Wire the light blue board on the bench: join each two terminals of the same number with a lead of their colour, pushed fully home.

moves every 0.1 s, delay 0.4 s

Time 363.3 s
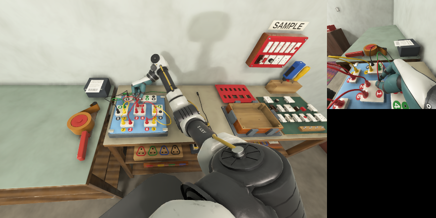C550 R470623366489574434402501518000t518537625i516553626m507545564r490543557l479542551e529601323 E462546

hold
R503509500
R503506500t497514496i502490497m500500499r499500499
R502503499
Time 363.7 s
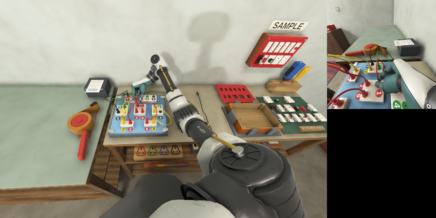C550 R470624366489574434402501518000t519536625i517552625m507545564r490543557l479542551e529601324 E462546

R501500499t497513496
R501499499
R501498499m500500501
R501497499t498513496i501491497r500500501
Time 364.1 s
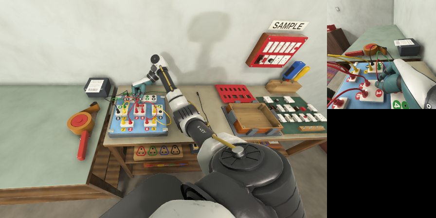C550 R470624366489574434402501518000t519536626i517552626m507545563r490543556l479542551e529601323 E462546

Rt498509497i500495498m500499503r500499502l500499502
Rt498502498i499503499m500500506r501497504l500499503
Rt498497499i498509500m500498508r500499504l500499505
Ri499509499m499499508r500498505l500499504
